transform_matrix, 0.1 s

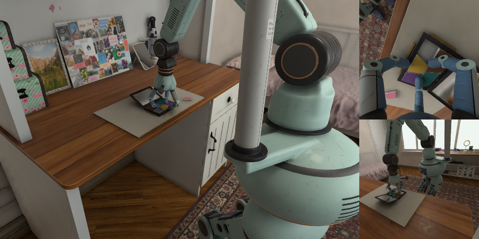R 433 173 20, 1 1 -100, 89 45 1, 43, tips 0 -30 132, 26 14 133, -25 14 133. Base. Camera -410 535 515, 76 -40 -52, -44 -90 5
matrix: -0.449 0.894 0.007 0.433 0.894 0.448 0.009 0.173 0.005 0.010 -1.000 0.020; gripper: 0.043; thumb: 0.000 -0.030 0.132; index: 0.026 0.014 0.133; middle: -0.025 0.014 0.133
base: 0.000 0.000 0.000

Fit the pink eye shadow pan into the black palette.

matrix: -0.464 0.886 0.007 0.433 0.886 0.464 0.009 0.171 0.005 0.010 -1.000 0.024; thumb: 0.000 -0.029 0.132; middle: -0.026 0.014 0.133
